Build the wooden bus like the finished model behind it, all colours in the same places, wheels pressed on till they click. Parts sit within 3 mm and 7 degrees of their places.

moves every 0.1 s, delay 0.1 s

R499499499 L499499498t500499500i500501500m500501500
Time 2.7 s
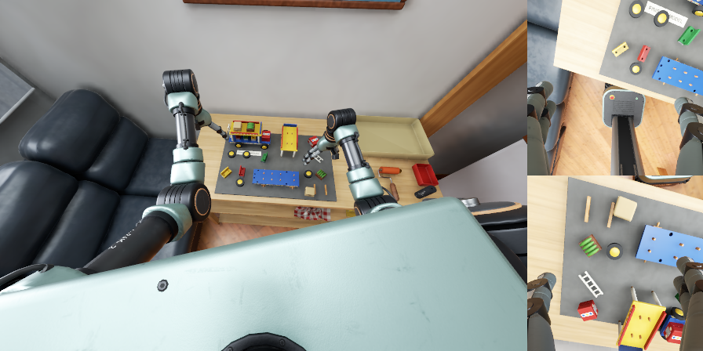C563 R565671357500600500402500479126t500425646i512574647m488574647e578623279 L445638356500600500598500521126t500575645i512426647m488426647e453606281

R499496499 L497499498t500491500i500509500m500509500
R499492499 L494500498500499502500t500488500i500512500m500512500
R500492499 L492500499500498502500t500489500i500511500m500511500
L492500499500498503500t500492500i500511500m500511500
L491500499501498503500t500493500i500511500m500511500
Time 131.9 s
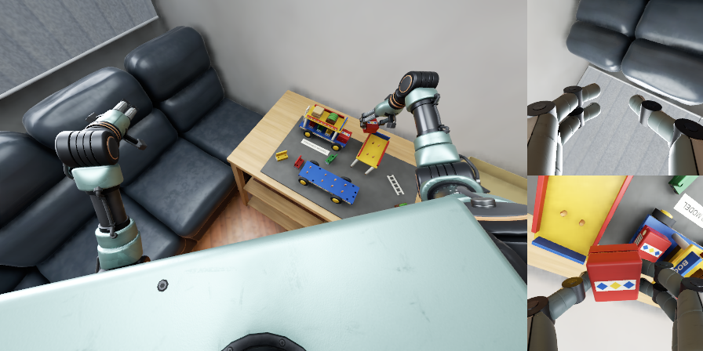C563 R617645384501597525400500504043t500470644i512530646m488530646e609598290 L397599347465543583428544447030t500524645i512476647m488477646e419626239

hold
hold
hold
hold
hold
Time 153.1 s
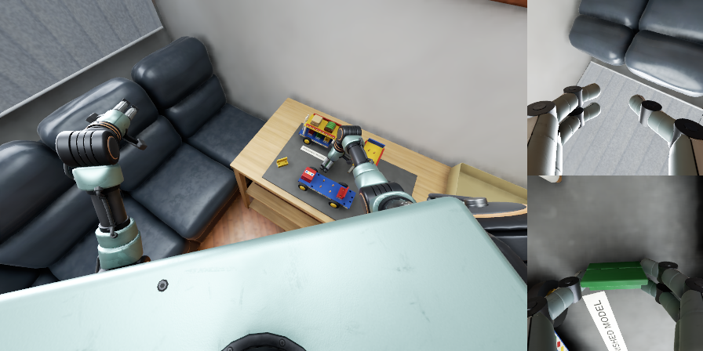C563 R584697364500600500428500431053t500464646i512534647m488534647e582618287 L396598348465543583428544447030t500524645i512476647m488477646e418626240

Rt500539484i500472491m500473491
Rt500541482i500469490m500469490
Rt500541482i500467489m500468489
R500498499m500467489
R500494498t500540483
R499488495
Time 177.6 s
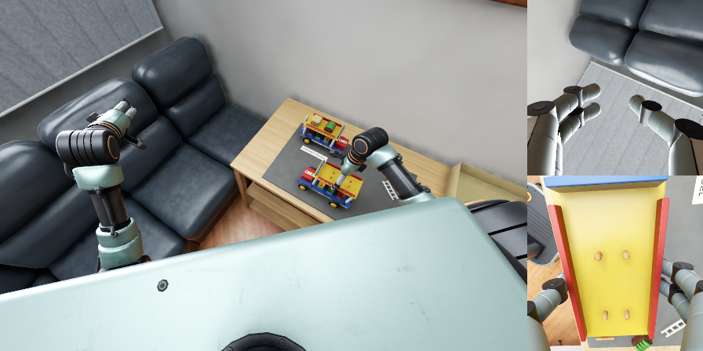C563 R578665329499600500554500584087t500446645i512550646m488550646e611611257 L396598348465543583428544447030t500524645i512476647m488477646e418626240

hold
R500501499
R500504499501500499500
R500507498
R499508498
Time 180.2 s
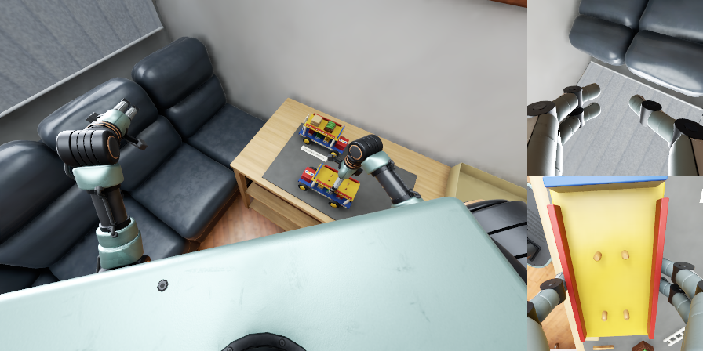C563 R578672329500600501554499584091t500444645i512552646m488552646e607615255 L396598348465543583428544447030t500524645i512476647m488477646e418626240

Rt500497500i500504500m500504500
R500499499t500493500i500508500m500508500
Rt500495500i500506500m500506500
Rt500498500
Rt500501500
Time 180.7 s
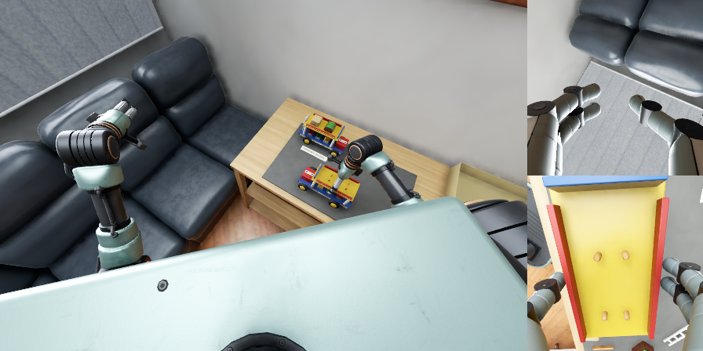C563 R578672329500600501554499584104t500438645i512559647m488559646e607615254 L396598348465543583428544447030t500524645i512476647m488477646e418626240

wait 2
R500498499
R500494499
R500487499
R500477499
R500471499
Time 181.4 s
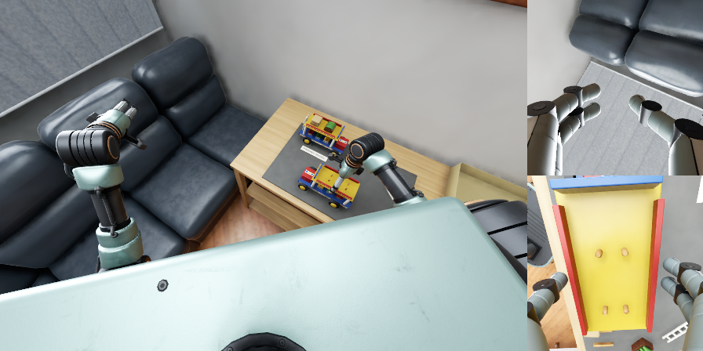C563 R578668329500600501554499584103t500439645i512559647m488559646e608614255 L396598348465543583428544447030t500524646i512476647m488477646e418626240

R500474499
R499482499t500501500
R499490498
hold
R500499499
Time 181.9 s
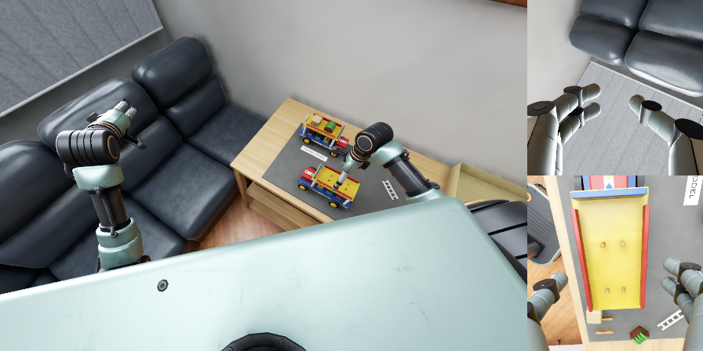C563 R578659329500600501554499584103t500439645i512559647m488559646e614608258 L396598348465543583428544447030t500524645i512476647m488477646e418626240

hold
B499500499
B492496492
B478489479
B463482464
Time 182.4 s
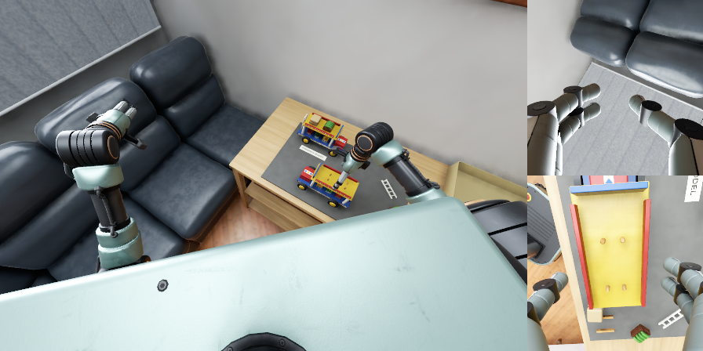C563 R579659329501600501554499584103t500439645i512559647m488559646e615608258 L397599348465543583428544447030t500524645i512476647m488477646e418626239

B453478454
B449477451
B453479455
B463483464
B479490478
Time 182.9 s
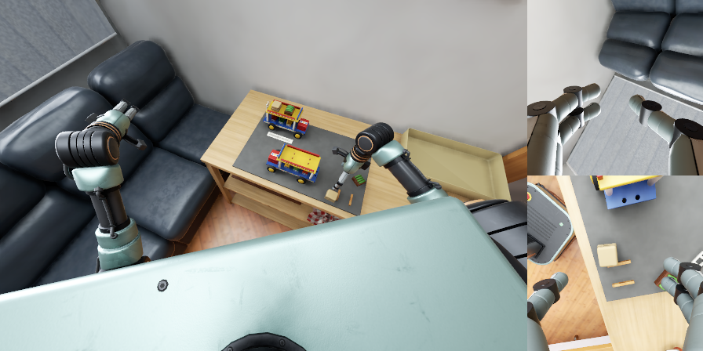C563 R577659330499600502554499584103t500439645i512559647m488559646e610607263 L396597348465542584427544447030t500524645i512476647m488477646e413627242

hold
hold
hold
hold
hold
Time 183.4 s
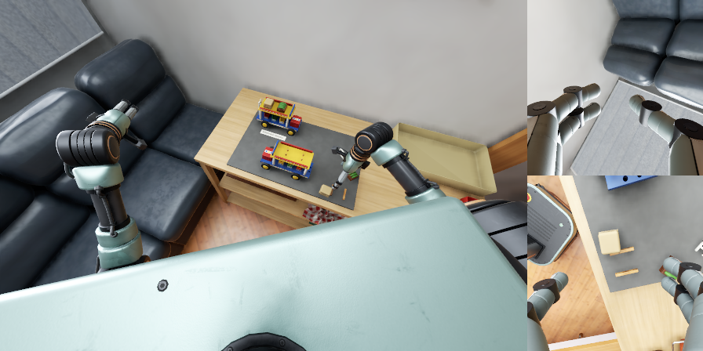C563 R578659329500600501554499584103t500439645i512559647m488559646e615608257 L397599348465543583428544447030t500524645i512476647m488477646e419626239

hold
hold
hold
hold
hold
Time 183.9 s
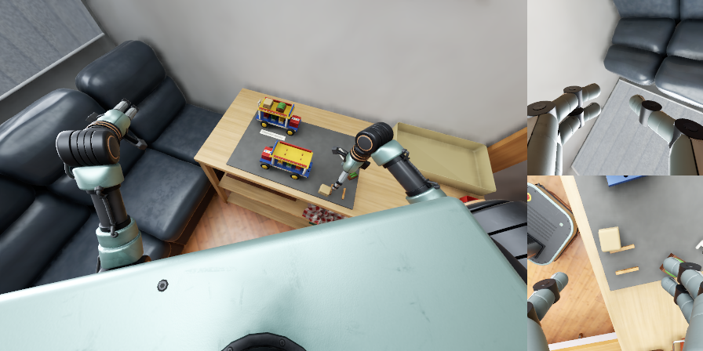C563 R578659329500600501554499584103t500439645i512559647m488559646e614608258 L396598348465543583428544447030t500524645i512476647m488477646e418626241

R504501501500502500500t500504500i500496500m500496500
R511505504500505500500t500512500i500488500m500488500
R520511511501510500500i500488500m500487500
R528516518501515500500t500509500i500488500m500487500
R536522524501519501500t500505500i500488500m500488500
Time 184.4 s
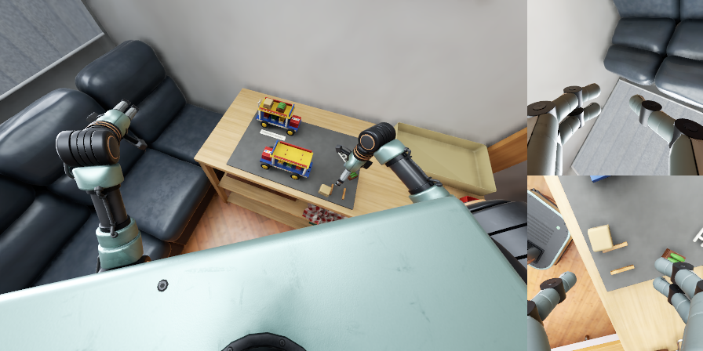C563 R584663333500600501562499578082t500450645i512549647m488548646e615606259 L396598348465543583428544447030t500524645i512476647m488477646e418626241

R541526528500522501500t500504500i500490500m500495500
R544530529500523500500t500506500i500495500m500495500
R542531528500521499500t500508500i500496500m500496500
R536531524500517499500t500501501i500496500
R527528518500513500500t500514499i500486498m500485498
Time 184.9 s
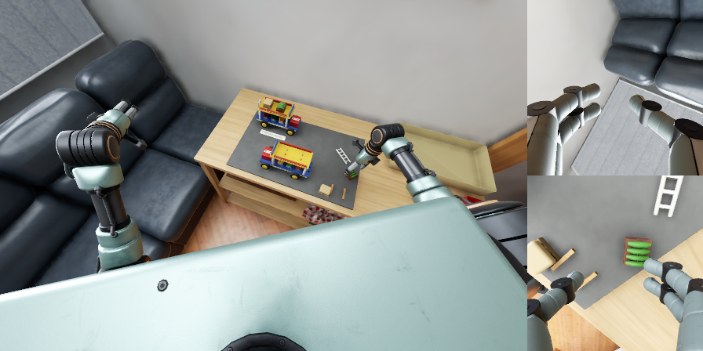C563 R605677347500600500587500550063t500458645i512538647m488539646e612608267 L396598348465543583427544447030t500524645i512476647m488477646e418626240

R516523510500508499500t500503500i500498500m500498500
R507517504500504499500t500516498i500492499m500490499
R501508500t500497500i500506501m500506501
R500502499
Rt500493501
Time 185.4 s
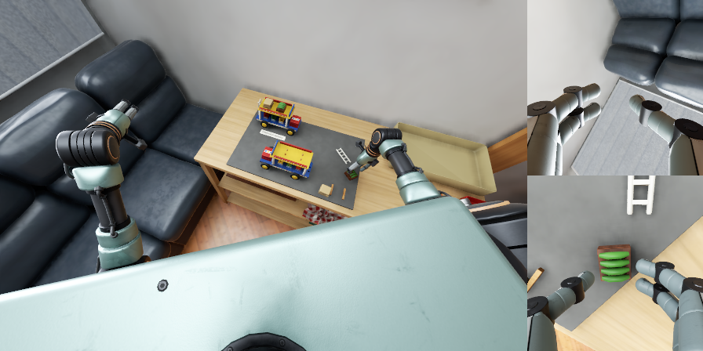C563 R611687351500600500591500541048t500467645i512532646m488532646e605611274 L396598348465543583428544447030t500524645i512476647m488477646e418626240

Ri500503500
hold
R500503499i500501500
R500509499
R499515499
R499517499
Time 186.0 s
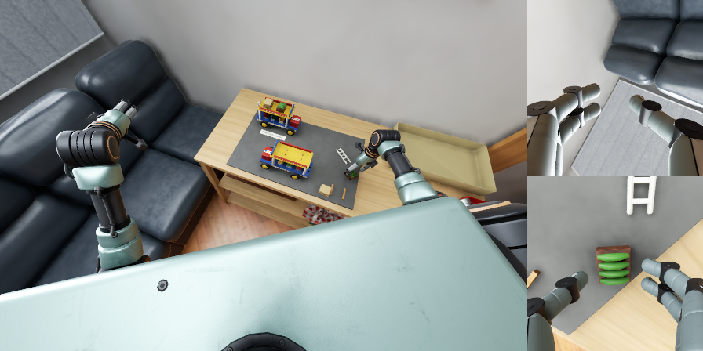C563 R611690351500600500591500541057t500462646i512537647m488537647e603612274 L396598348465543583428544447030t500524645i512476647m488477646e418626240

R500515499
R500511499t500504500i500496500m500496500
R499507499t500505500i500495500m500495500
R500504499t500505500i500495500m500495500
R500501499t500505500i500495500m500495500
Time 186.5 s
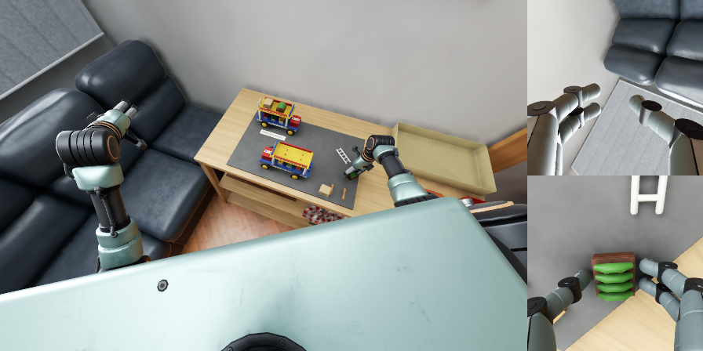C563 R611696351500600500591500541051t500465646i512533647m488533647e601614276 L396598348465543583428544447030t500524645i512476647m488477646e418626240

Rt500505500i500495500m500495500
Rt500505500i500495500m500495500
Rt500505500i500495500m500495500
Rt500501500i500499500m500499500
Rt500516495i500489497m500489497
Rt500530487i500477492m500477492
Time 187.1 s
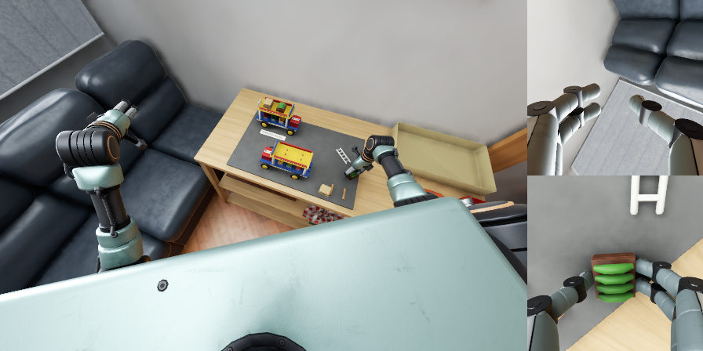C563 R611697351500600500591500541041t500470646i512528647m488528647e600614276 L396598348465543583428544447030t500524645i512476647m488477646e418626240

Rt500539480i500469488m500469488
hold
R499493499i500468488m500468488
R497485500t500537482
R489474501500502501500
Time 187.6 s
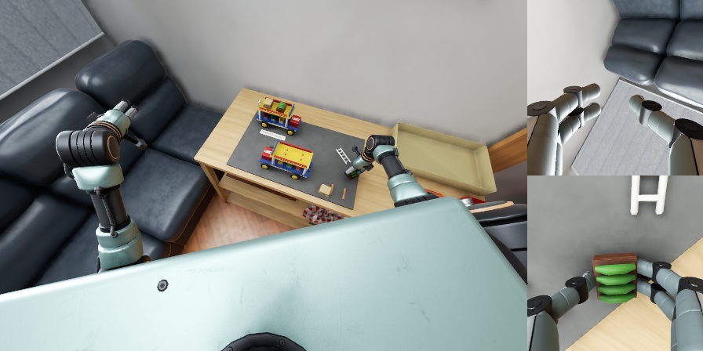C563 R610694351500600500591500541037t500473644i512528646m488528646e601613275 L396598348465543583428544447030t500524645i512476647m488477646e418626240

R479465503499505501500
R466459505498508501500
R457459507498510501500
R450460508498512501500
R448463508498512501500
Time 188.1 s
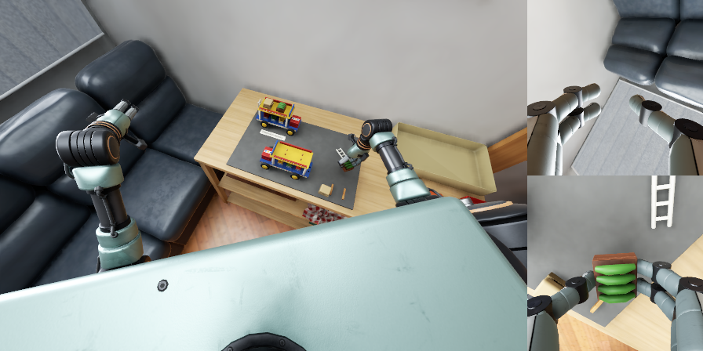C563 R596677354498600498596502530037t500473644i512528646m488528646e601613275 L396598348465543583428544447030t500524645i512476647m488477646e418626240

R445465509498513500500
R445467509499514500500
R444470510500515500500
R445472510501515500500
R444474513504515500500
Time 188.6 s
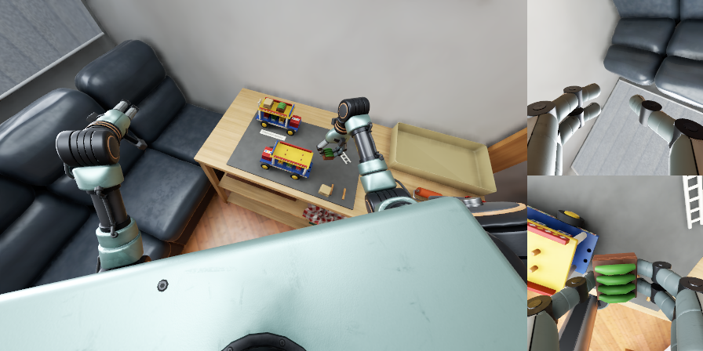C563 R568661359498600497600502505037t500473644i512528646m488528646e585619283 L396598348465543583428544447030t500524645i512476647m488477646e418626240

R446477514507515501500
R444481514507516501500
R443484513505517501500
R447492508501516500500
R453501503497515500500
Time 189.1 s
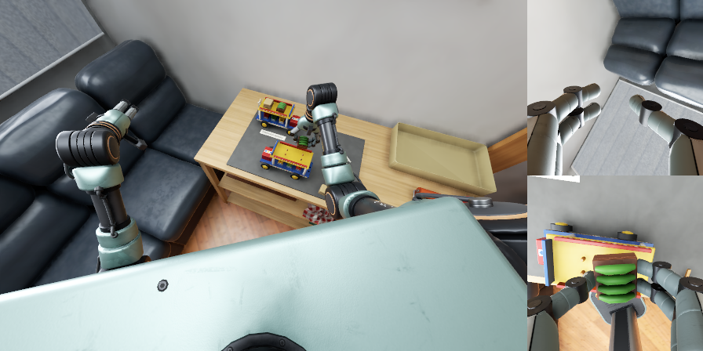C563 R539651366497600507597504477037t500473644i512528646m488528646e559621289 L396598348465543583428544447030t500524645i512476647m488477646e418626240

R467514498494511499500
R482522496494507498500
R493523496496503499500
R499517498
R501509499
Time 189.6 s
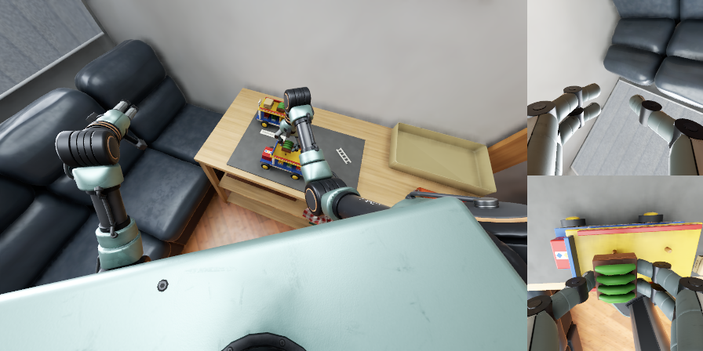C563 R527659366500600499593500463037t500473644i512528646m488528646e545618291 L397598348465543583428544447030t500524645i512476647m488477646e418626240

hold
hold
hold
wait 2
R502499499
hold
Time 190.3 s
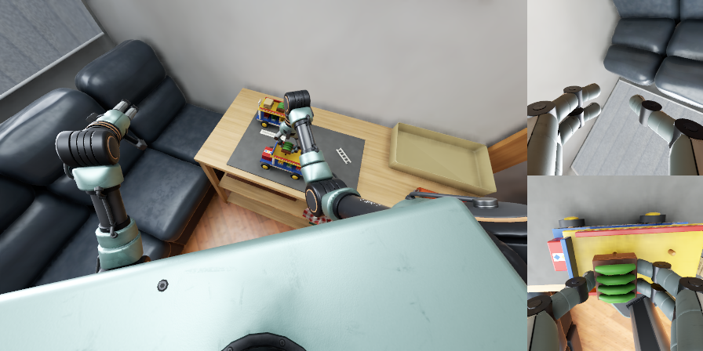C563 R527661366500600499593500463037t500473644i512528646m488528646e545619290 L397598348465543583428544447030t500524645i512476647m488477646e418626240

hold
R500499498500501500500
hold
R500499499
R500501500500500499500
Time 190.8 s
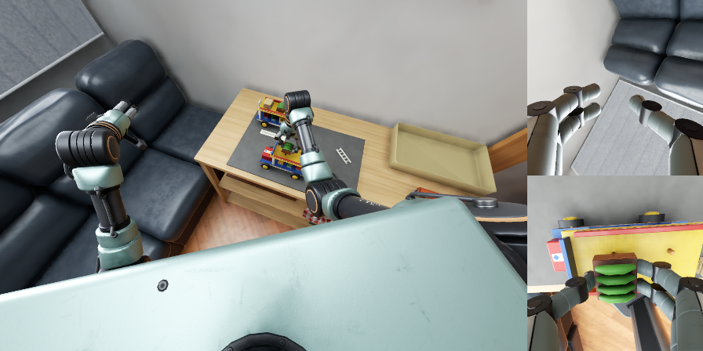C563 R527661366500600499593500463037t500473644i512528646m488528646e545619290 L397598348465543583428544447030t500524645i512476647m488477646e418626240

R500504500
R499507499501500499500t500536483i500468487m500468487
R499509499501501499500
R500510499
R501509499
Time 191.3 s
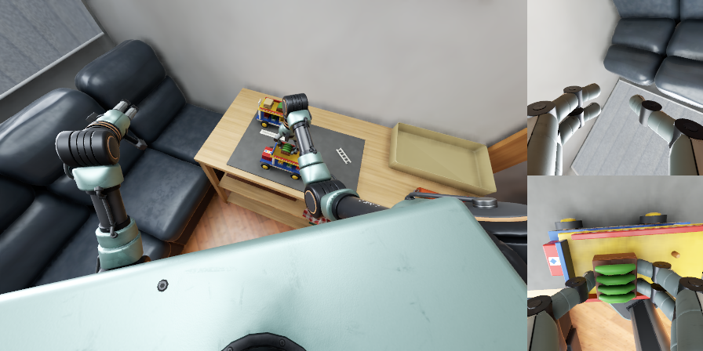C563 R527665366501600499592498462037t500473644i512527646m488528646e544619290 L397598348465543583428544447030t500524645i512476647m488477646e418626240

R501507499
R500505499
R500503499
R500501499
hold
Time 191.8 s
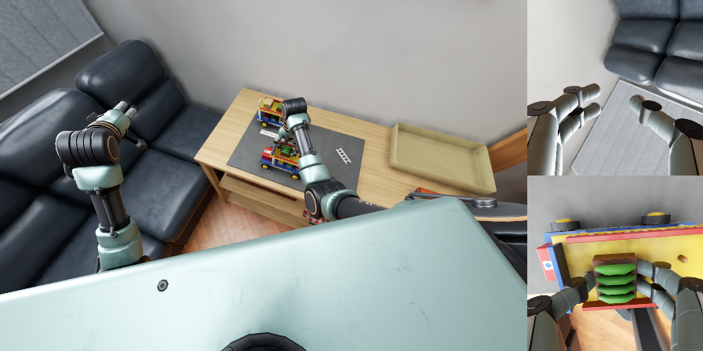C563 R527668366501600499592498462037t500473644i512527646m488528646e544619289 L397598348465543583428544447030t500524645i512476647m488477646e418626240

hold
Rt500528489i500475492m500475492
Rt500510497i500491498m500491498
Rt500499500i500501500m500501500
Rt500498500i500502500m500502500
Rt500498500i500503500m500503500
Rt500497500i500504500m500504500
hold
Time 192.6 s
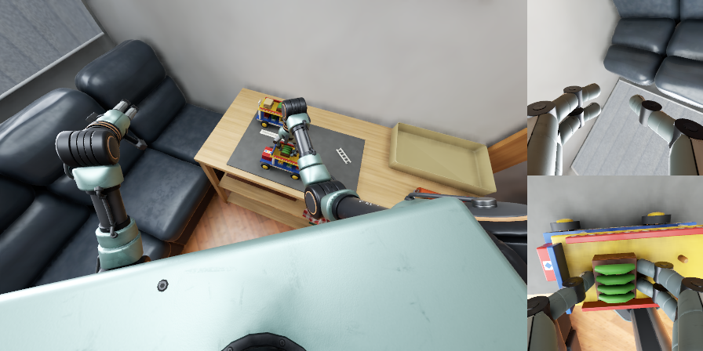C563 R527668366501600499592498462043t500470645i512530647m488531647e544619289 L397598348465543583428544447030t500524645i512476647m488477646e418626240

hold
R501498499t500498500
R501493499t500498501
R502485498500499500500t500495501i500504500m500504500
R505474496500496500500
R510468493500492499500t500496500
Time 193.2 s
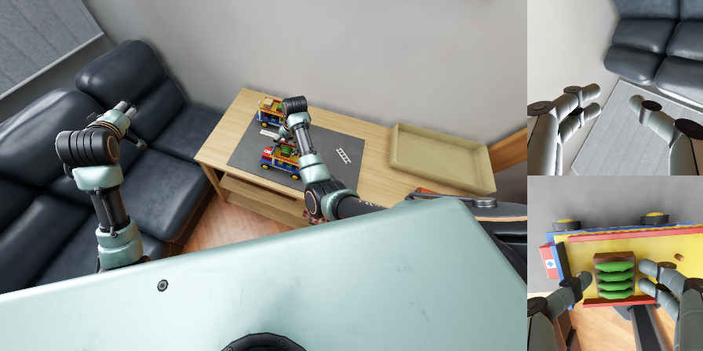C563 R527665366501600499593498462051t500466645i512534647m488534646e544619289 L397598348465543583428544447030t500524645i512476647m488477646e418626240

R517470491504486499500
R524479488508479499500
R533490482509470498500
R540498477506465495500
R543505472502463493500
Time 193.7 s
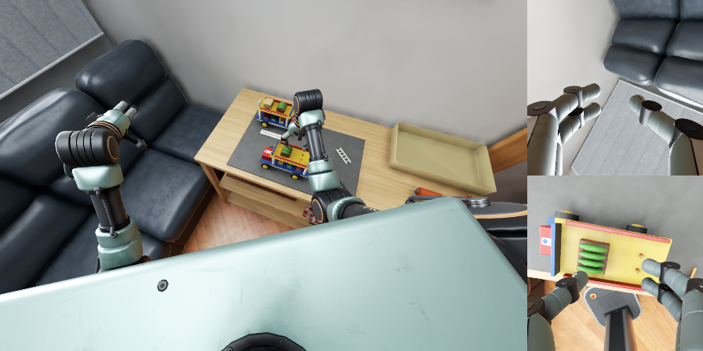C563 R539654360502599510600498498057t500462645i512536646m488537646e555625280 L397598348465543583428544447030t500524645i512476647m488477646e418626240

R542511469499462492500
R539516468495464492500
R538520467492466492500
R537524466488467492500
R535527466486469493500
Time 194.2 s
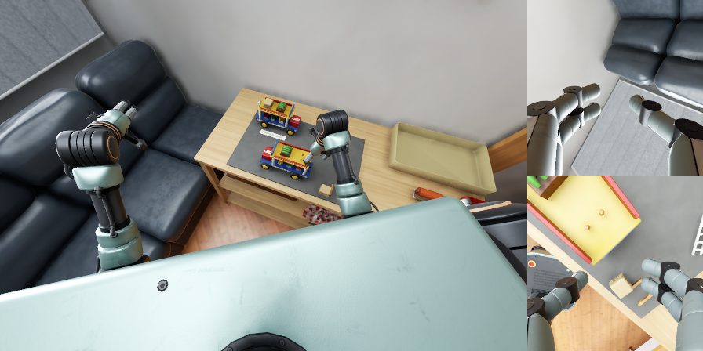C563 R557660346509599509584488553058t500462645i512537646m488537646e572628268 L396598348465543583428544447030t500524645i512476647m488477646e418626240

R531530467484473494500
R526532471485478496500
R519537478489483497500
R513538487495488499500
R507532493498494499500
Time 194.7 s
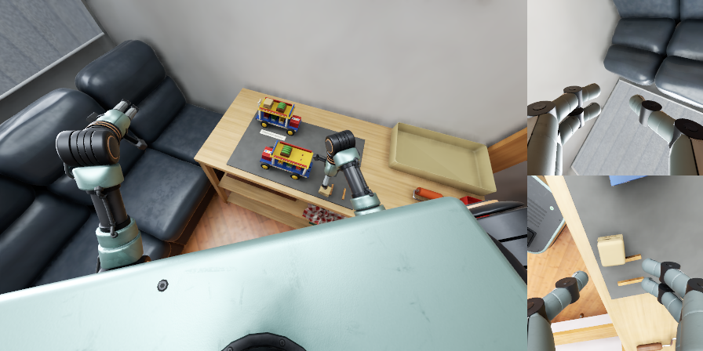C563 R573678330518598491550499587058t500462645i512537646m488537646e582627258 L396598348465543583428544447030t500524645i512476647m488477646e418626240

R502521498
R500511499500500500500
hold
hold
hold
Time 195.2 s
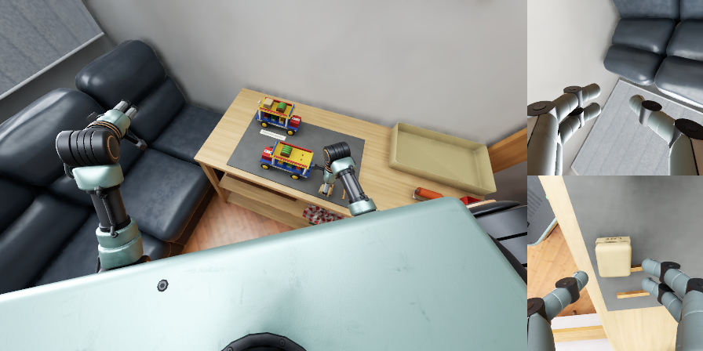C563 R574686329518598490547500588058t500462645i512537646m488537646e581628257 L396598348465543583428544447030t500524645i512476647m488477646e418626240

hold
hold
R499499500
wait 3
R500502499
R500505499
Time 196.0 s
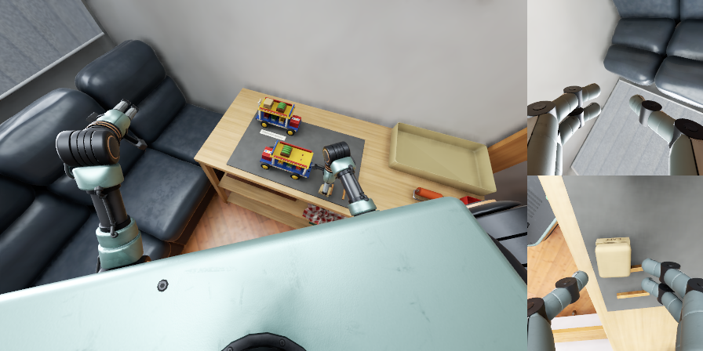C563 R574686330518598490547500588058t500462645i512537646m488537646e580628258 L396598348465543583428544447030t500524645i512476647m488477646e418626240

R500509499
R500511499500499500500
R500512499
R499512498
R499510499501500500500
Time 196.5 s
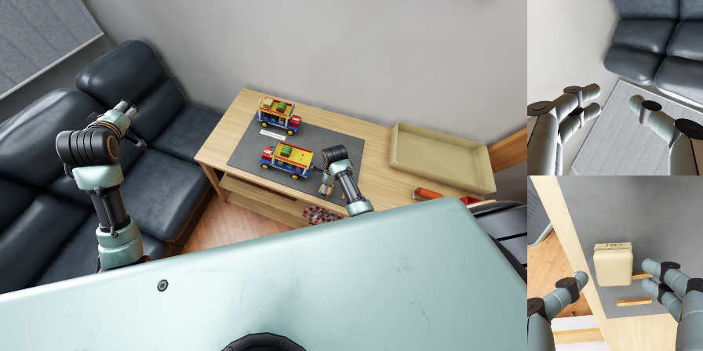C563 R574691330518598490546500589058t500462645i512537646m488537646e579628257 L396598348465543583428544447030t500524645i512476647m488477646e418626240

R500507499t500504500i500496500m500496500
R501504499t500505500i500495500m500495500
R500502499t500505500i500495500m500495500
Rt500505500i500495500m500495500
Rt500505500i500495500m500495500
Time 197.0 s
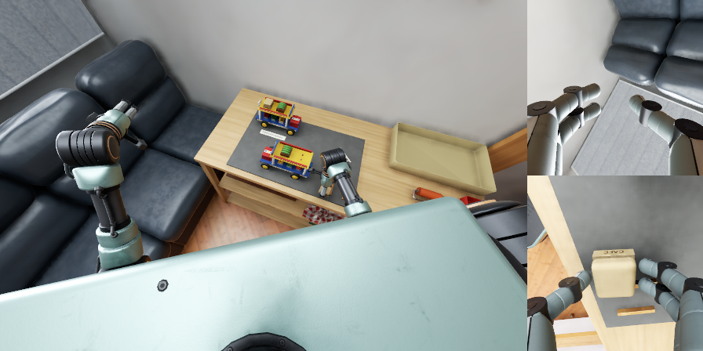C563 R574695329518598491546500589050t500466646i512533647m488533646e578629257 L396598348465543583428544447030t500524645i512476647m488477646e418626240

Rt500505500i500495500m500495500
Rt500505500i500495500m500495500
Rt500501500i500499500m500499500
Rt500515495i500489497m500489497
Rt500530488i500477493m500478493
Rt500539480i500469488m500469488
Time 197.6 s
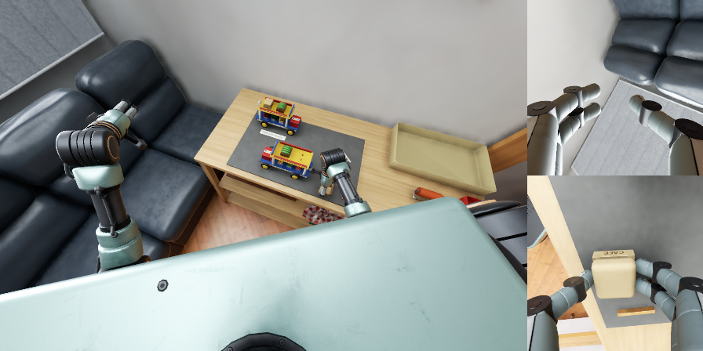C563 R574695329518598491546500589040t500471646i512528647m488528647e578629257 L396598348465543583428544447030t500524645i512476647m488477646e418626240

R501498499t500537481
R501494500500499500500t500537482i500468488m500468488
R502488502500496501500
R506480509500489502500
R509473515500480503500
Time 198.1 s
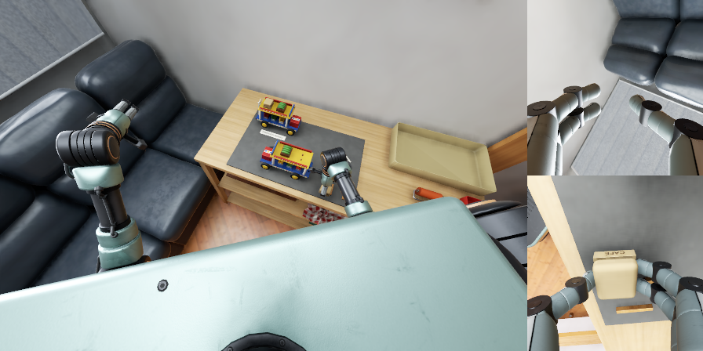C563 R574693330518598491544500590037t500473644i512528646m488528646e579628257 L396598348465543583428544447030t500524645i512476647m488477646e418626240

R509468522500471503500
R506466526500465504500
R499465528500461504500
R491467526500460503500
R483468525501459502500
